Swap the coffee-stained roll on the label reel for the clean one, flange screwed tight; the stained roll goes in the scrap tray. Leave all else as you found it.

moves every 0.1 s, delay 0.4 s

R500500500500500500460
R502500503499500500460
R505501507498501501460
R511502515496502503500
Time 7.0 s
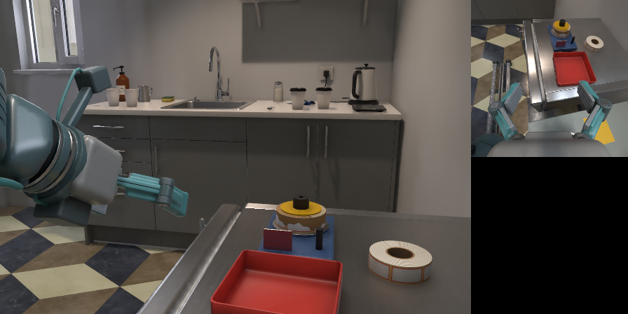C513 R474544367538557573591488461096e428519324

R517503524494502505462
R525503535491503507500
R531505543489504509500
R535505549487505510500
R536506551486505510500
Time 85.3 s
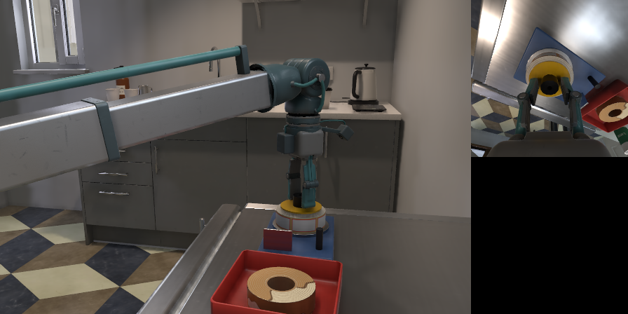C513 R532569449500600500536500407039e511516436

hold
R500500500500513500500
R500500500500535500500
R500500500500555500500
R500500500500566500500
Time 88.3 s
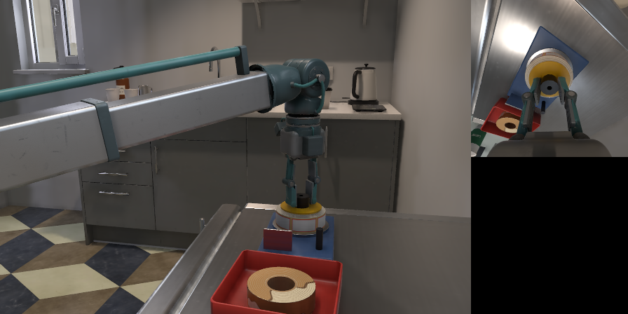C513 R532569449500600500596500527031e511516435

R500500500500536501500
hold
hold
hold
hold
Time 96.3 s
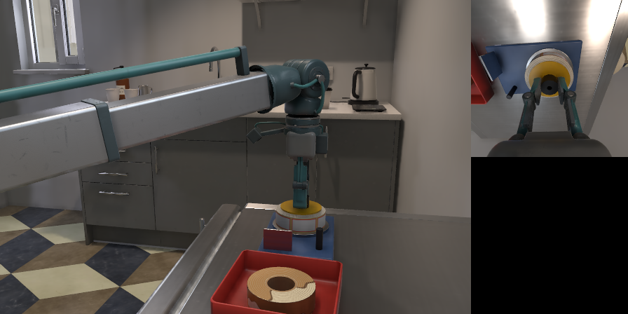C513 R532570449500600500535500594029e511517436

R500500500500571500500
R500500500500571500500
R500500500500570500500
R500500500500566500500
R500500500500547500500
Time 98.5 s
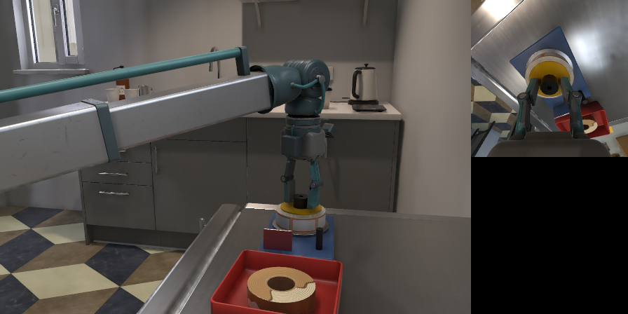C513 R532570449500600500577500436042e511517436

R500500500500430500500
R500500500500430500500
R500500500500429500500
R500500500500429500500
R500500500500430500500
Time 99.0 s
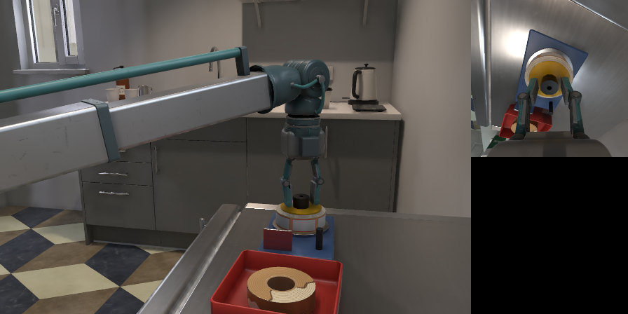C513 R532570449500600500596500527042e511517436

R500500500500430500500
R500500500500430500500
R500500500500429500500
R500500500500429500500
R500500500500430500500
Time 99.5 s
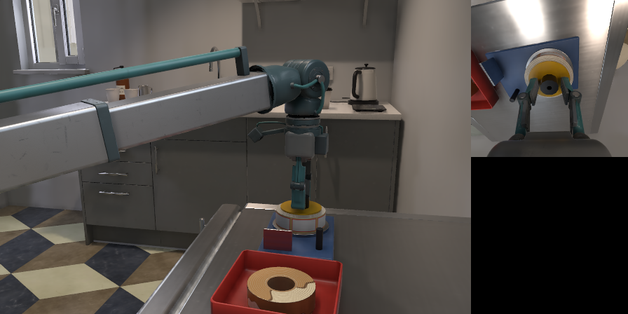C513 R532570449500600500525500597042e511517436

R500500500500430500500
R500500500500430500500
R500500500500430500500
R500500500500430500500
R500500500500430500500
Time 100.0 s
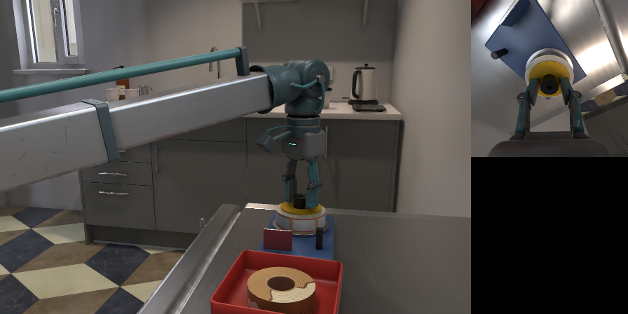C513 R532570449500600500429500570042e511517435

R500500500500429500500
R500500500500429500500
R500500500500429500500
R500500500500430500500
R500500500500430500500
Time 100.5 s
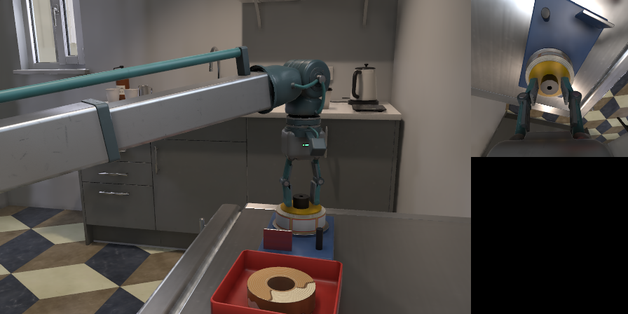C513 R532570449500600500403500475042e511517435

R500500500501430500500
R500500500501433500500
R500500500501453500500
R500500500500475500500
hold
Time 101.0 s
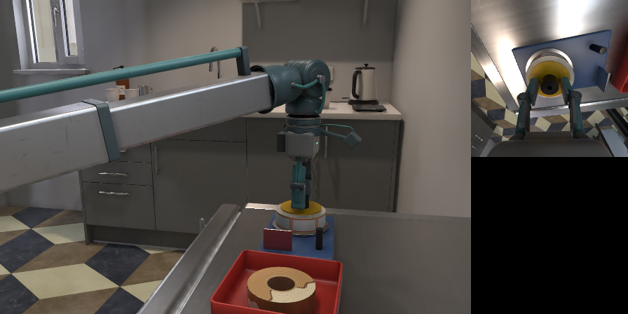C513 R532570449500600500474499404042e511517436

hold
hold
hold
R500500500500500500460
R500500500500500500460
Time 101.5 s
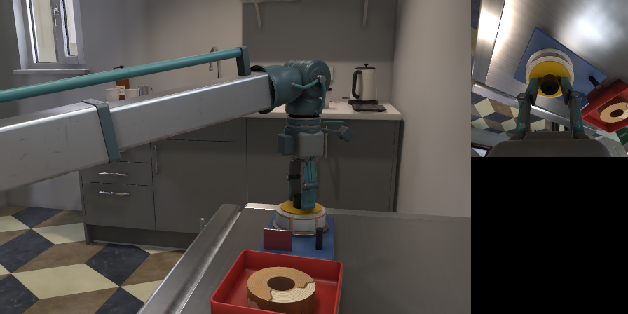C513 R532570449500600500535500406042e512517435

R500500500500500500460
hold
hold
hold
R500500500500513500500
R500500500500535500500
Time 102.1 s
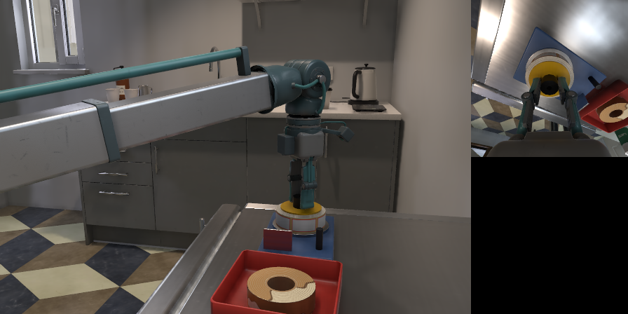C513 R532570449500600500536500407032e512517436

R500500500500555500500
R500500500500566500500
R500500500500569500500
R500500500500570500500
R500500500499570500500
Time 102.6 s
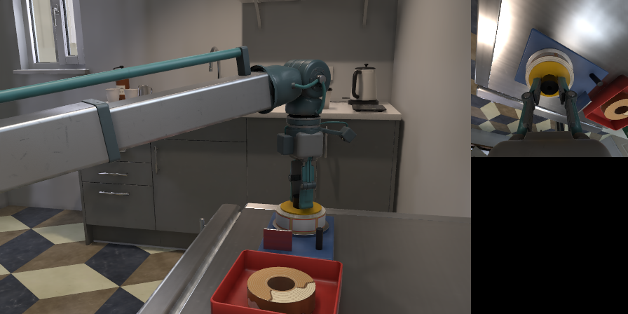C513 R532570449500600500522500402031e512517435

R500500500499570500500
R500500500500571500500
R500500500500571500500
R500500500500571500500
R500500500500570501500
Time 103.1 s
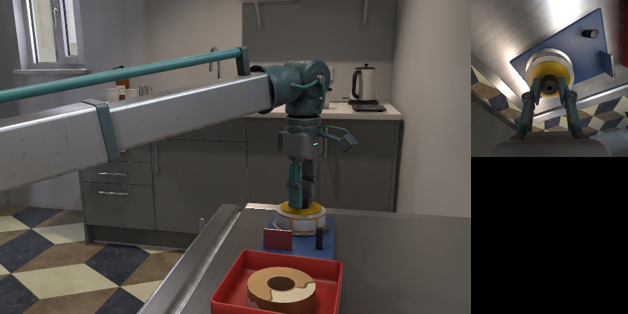C513 R532570449500600500429500429031e511517435

R500500500500570501500
R500500500500570501500
R500500500500570501500
R500500500500570501500
R500500500500571501500
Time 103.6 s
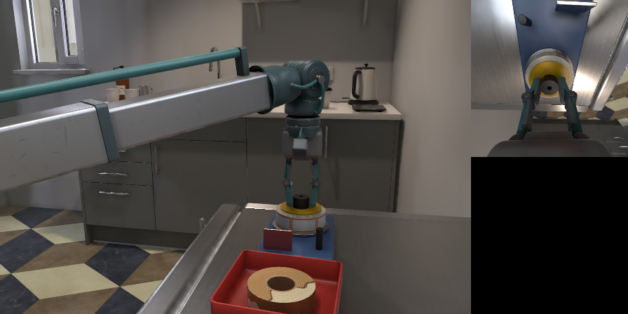C513 R532570449500600500403500526031e511517435

R500500500500571501500
R500500500500571500500
R500500500500570500500
R500500500500570500500
R500500500500570500500
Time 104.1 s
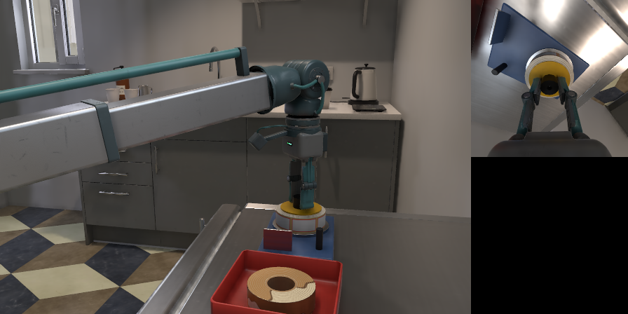C513 R532570449500600500473500596031e511517435

R500500500500570500500
R500500500500571500500
R500500500500571500500
R500500500500571500500
R500500500500570500500
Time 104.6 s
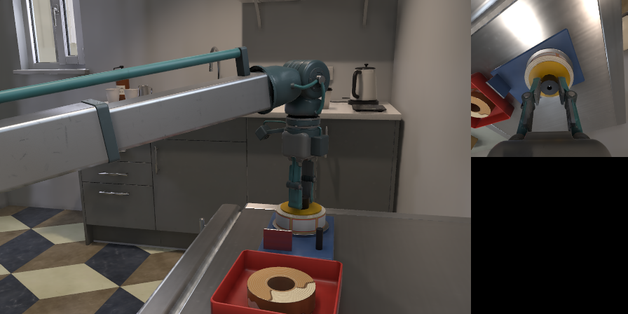C513 R532570449500600500570500572031e511517436

R500500500500570500500
R500500500500558500500
R500500500500536500500
hold
hold
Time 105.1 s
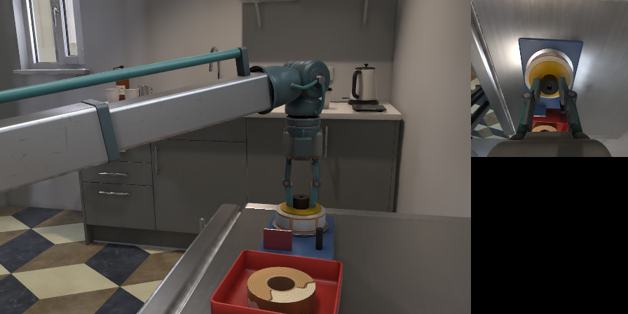C513 R532570449500600500597500475031e511517435

hold
hold
R500500500500500500511
hold
hold
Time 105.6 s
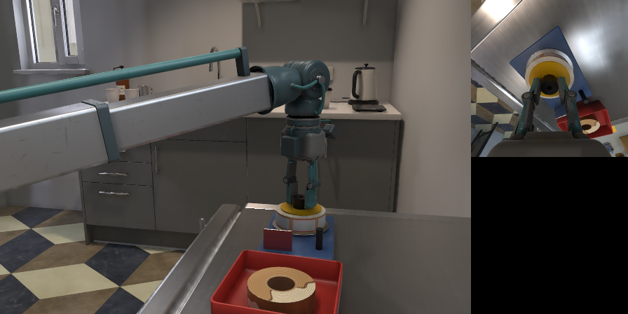C513 R532570449500600500572500430031e511517435

hold
hold
hold
R500500500500489500500
R500500500500469500500
R500500500500450500500
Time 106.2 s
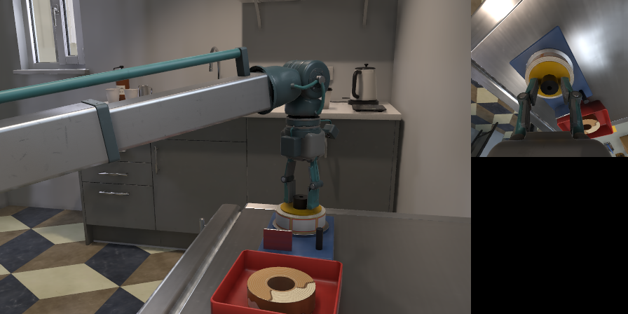C513 R532570449500600500572500430042e511517435

R500500500500440500500
R500500500500437500500
R500500500500437500500
R500500500500436500500
R500500500500436500500
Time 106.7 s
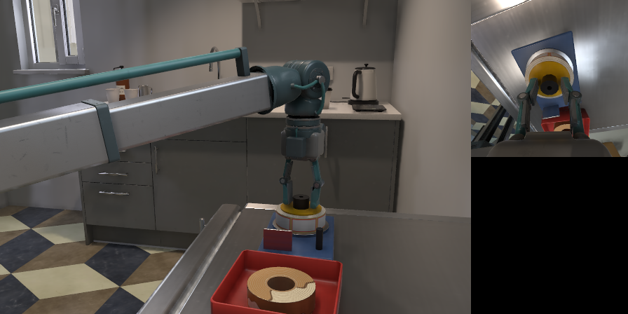C513 R532570449500600500592500462042e511517435

R500500500500436500500
R500500500500437500500
R500500500500437500500
R500500500500436500500
R500500500500436500500
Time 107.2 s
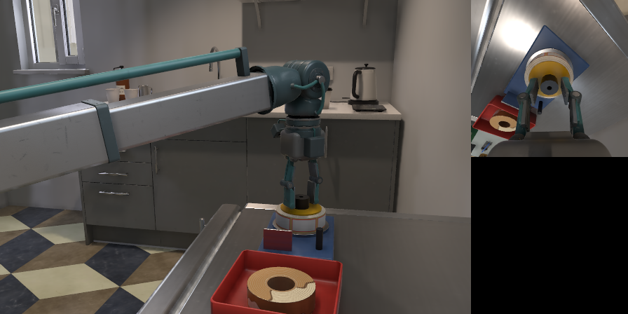C513 R532570449500600500585500553042e511517436

R500500500500436500500
R500500500500437500500
R500500500500437500500
R500500500500448500500
R500500500500467500500
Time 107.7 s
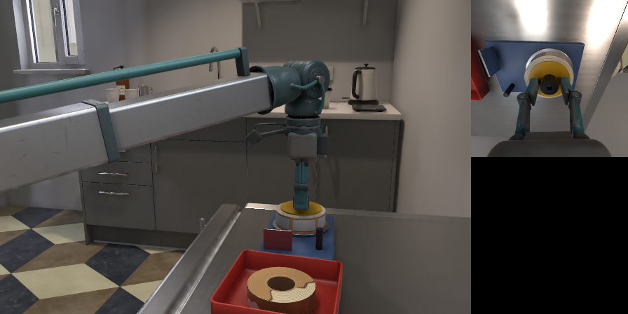C513 R532570449500600500507500600042e511517435

hold
hold
hold
hold
R500500500500501500460
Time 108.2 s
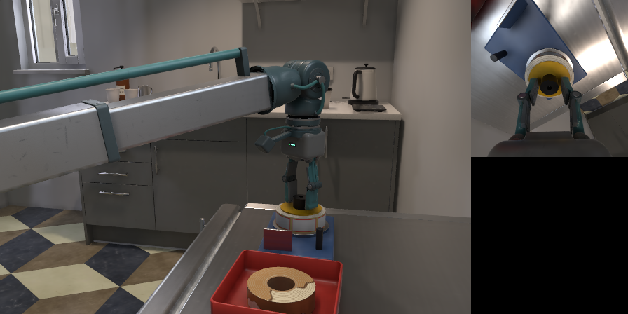C513 R532570449500600500438500578042e511517435

R500500500500500500460
R500500500500500500460
R500500500500500500464
hold
hold
R500500500500510500500
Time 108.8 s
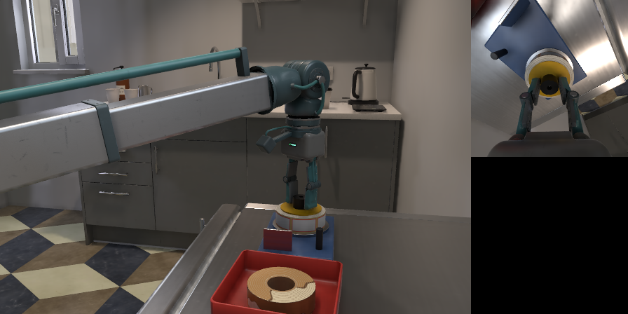C513 R532570449500600500437500577032e511517435

R500500500500526500500
R500500500500542500500
R500500500500550500500
R500500500500553500500
R500500500500553500500
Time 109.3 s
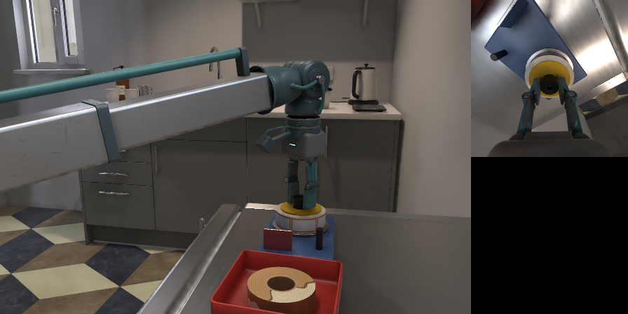C513 R532570449500600500441500581031e511517435

R500500500500554500500
R500501500500554500500
R500500500500548500500
R500500500500538500500
R500500500500529500500
